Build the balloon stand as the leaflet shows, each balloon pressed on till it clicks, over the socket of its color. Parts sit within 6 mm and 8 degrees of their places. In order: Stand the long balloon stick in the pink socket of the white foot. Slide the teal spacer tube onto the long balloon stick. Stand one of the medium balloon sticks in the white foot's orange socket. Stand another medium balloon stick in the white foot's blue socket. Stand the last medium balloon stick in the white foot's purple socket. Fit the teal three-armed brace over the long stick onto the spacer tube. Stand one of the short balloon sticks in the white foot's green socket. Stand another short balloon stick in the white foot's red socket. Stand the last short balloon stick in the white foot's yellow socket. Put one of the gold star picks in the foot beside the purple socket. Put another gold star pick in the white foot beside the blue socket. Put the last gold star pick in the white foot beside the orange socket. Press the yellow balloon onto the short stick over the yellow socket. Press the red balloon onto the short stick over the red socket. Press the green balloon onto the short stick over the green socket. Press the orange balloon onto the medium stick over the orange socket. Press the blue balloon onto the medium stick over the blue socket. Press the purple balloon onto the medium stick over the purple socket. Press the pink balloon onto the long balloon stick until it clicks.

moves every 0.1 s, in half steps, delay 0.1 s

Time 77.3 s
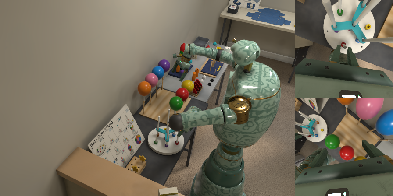C539 R562794678467593486462500593109e642769714 L564844586467594510530500595022e548761525

L448478436498484496500
L432482424499478494500
L421484416499476494500
L416486416499476494500e526468415
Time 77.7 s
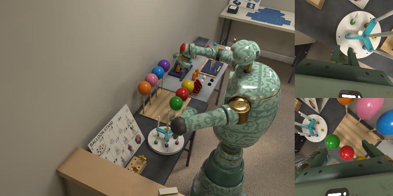C539 R562794678467593486462500593109e642769714 L553839573469595506518500598025e549755508

L416490420499478494500e526470429
L415492422499478494503e527478439
L414494419500476493500e526484448
L413496421500476496500
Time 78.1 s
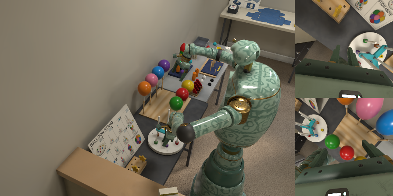C539 R562794678467593486462500593109e642768714 L534836555474596500501500600028e555749492

L415500422500478496500
L412502423500478496500
L413508424500478496500
L413510424500478496500
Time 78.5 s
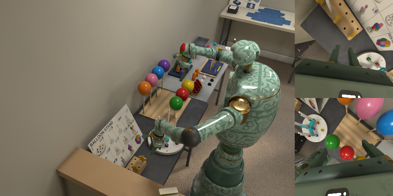C539 R562794678467593487462500593109e642769714 L514836537478598497483499598028e559748485

L417514426500478496500
L424516433500480496500
L441516448501486498500
L460512465500490500500
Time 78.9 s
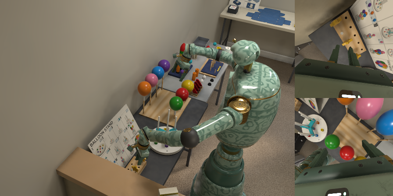C539 R562794678467593487462500593109e642769714 L498839523483598495468499595028e557751487

L482506484
hold
L500500500
hold
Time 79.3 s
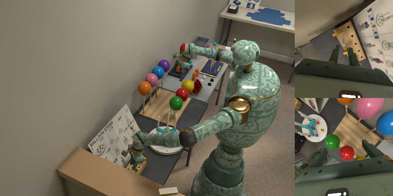C539 R562794678467593487462500593109e642769714 L490841516484599495462499593028e556754490

hold
L497518501
L496538500e490516522
L494548498
L493546496500500500500
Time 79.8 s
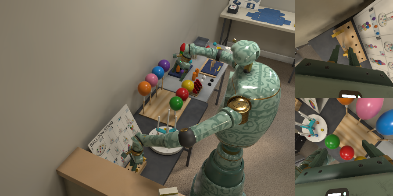C539 R562794678467593487462500593109e642769714 L489846516484599495462499593028e555756493

L495538497
L497528498500500500500
L498514499
L500504500500500500472
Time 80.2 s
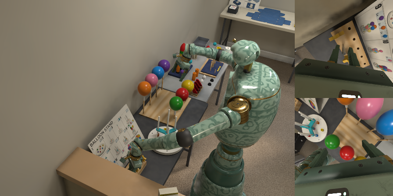C539 R562794678467593487462500593109e642769714 L488854515484599495462499593028e554762497

hold
hold
hold
L500494500
